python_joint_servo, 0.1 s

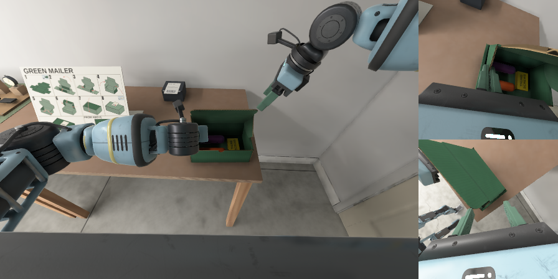R joints 135 41 -115 97 114 -60 -15, 537 -163 278, 23 33 -92, 89 -44 6, 66. L joints 90 26 -89 114 27 -90 92, 527 67 143, 75 2 -66, 6 -100 3, 2. Torso joints 484. Base. Camera 134 1 545, 66 1 -75, 1 -100 0
right.servo_j([2.365, 0.708, -2.004, 1.688, 1.997, -1.051, -0.267])
right.gripper.move(0.066)
left.servo_j([1.570, 0.449, -1.546, 1.994, 0.465, -1.578, 1.602])
left.gripper.move(0.002)
torso.move(0.484)
base.move(0.000, 0.000, 0.000)

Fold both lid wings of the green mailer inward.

right.servo_j([2.374, 0.575, -2.005, 1.608, 1.969, -1.106, -0.323])
left.servo_j([1.569, 0.453, -1.545, 1.993, 0.469, -1.569, 1.598])
left.gripper.move(0.000)
